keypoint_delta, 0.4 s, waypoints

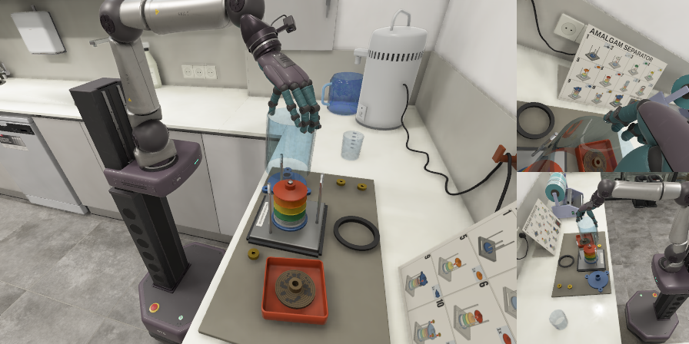R 64 230 530, 1 100 -1, 68 -2 -73, 96, tips 14 -15 121, 22 108 123, 4 105 126, -12 99 122, -27 98 106. Base. Camera 567, -3 57 82, 100 5 0

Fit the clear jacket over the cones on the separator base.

R493563498517502502510496508t499513502i498487504m500494501r500496501l500502500 B500500500
